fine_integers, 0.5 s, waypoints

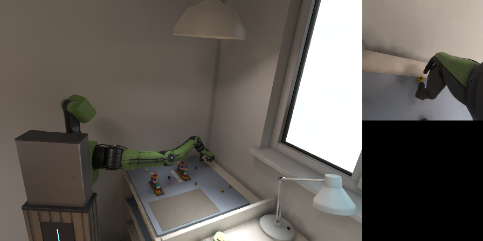R 541 -714 807, 14 -2 -99, 6 -100 3, 17, tips 17 24 106, 17 69 108, 6 43 74, -10 41 66. Base. Camera -880 -464 1624, 94 -3 -33, -1 -100 7
54051,-71391,80670,31108,1035,2187,1712,1699,2413,10619,1693,6914,10789,645,4338,7426,-1046,4070,6630,0,0,0

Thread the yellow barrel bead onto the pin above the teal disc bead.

54040,-71647,80201,31117,1160,2157,1621,1630,2464,10662,1693,6814,10789,570,4337,7442,-1046,4070,6640,1,0,-2
